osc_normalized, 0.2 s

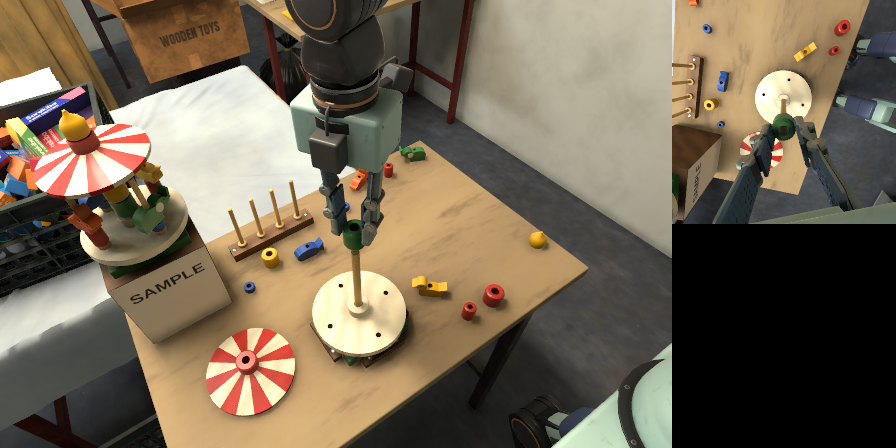R 407 148 258, 0 0 -100, -86 -50 0, 30. Base. Camera 105 330 656, 59 -31 -75, -53 -85 -7

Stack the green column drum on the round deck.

[-0.004, 0.006, -0.081, 0.000, 0.000, 0.000, 0.68, 0.000, 0.000, 0.000]
